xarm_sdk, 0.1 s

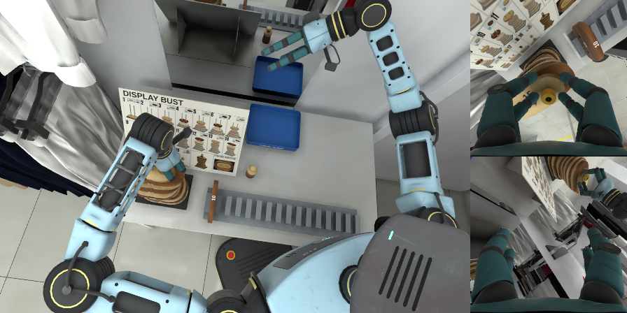R 585 -84 475, 23 74 -64, -52 65 56, 112, tips 19 -66 131, 19 66 131, -19 66 131, -19 -66 131. L 461 260 273, 0 0 -100, -93 -37 0, 32, tips 18 24 131, 19 -24 131, -19 -24 131, -19 24 131. Base. Camera 203 226 1006, 28 -20 -94, -35 -93 9
right.set_servo_cartesian([585.1, -84.3, 474.7, 138.7, 32.2, -166.3])
right.set_gripper_position(850)
right.move_thumb(18.6, -65.9, 131.1)
right.move_index(18.6, 65.8, 131.2)
right.move_middle(-18.6, 65.9, 131.1)
right.move_ring(-18.6, -65.9, 131.1)
left.set_servo_cartesian([461.1, 260.4, 272.9, -180.0, 0.3, -68.5])
left.set_gripper_position(243)
left.move_thumb(18.5, 24.2, 130.9)
left.move_index(18.6, -23.9, 130.9)
left.move_middle(-18.6, -23.8, 130.6)
left.move_ring(-18.6, 24.0, 130.9)
base.move(0.0, 0.0, 0.0)

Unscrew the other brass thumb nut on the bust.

right.set_servo_cartesian([584.8, -84.2, 474.8, 138.7, 32.2, -166.4])
right.move_thumb(18.6, -65.8, 131.2)
right.move_index(18.6, 65.7, 131.2)
right.move_middle(-18.6, 65.7, 131.2)
right.move_ring(-18.6, -65.7, 131.2)
left.set_servo_cartesian([448.3, 259.8, 273.3, -180.0, 0.2, -109.0])
left.set_gripper_position(242)
left.move_thumb(18.5, 24.4, 130.9)
left.move_index(18.6, -24.2, 130.9)
left.move_middle(-18.6, -24.1, 130.6)
left.move_ring(-18.6, 24.1, 130.8)
base.move(-0.2, 0.0, 0.0)
